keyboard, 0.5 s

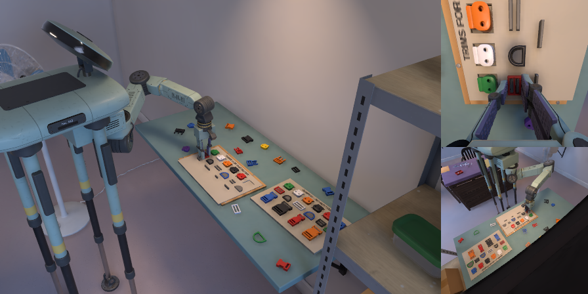R -68 1013 1474, 0 100 0, -85 0 -53, 25. Base. Camera 1042, 0 55 83, 100 0 0

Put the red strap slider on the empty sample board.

> f1 z15
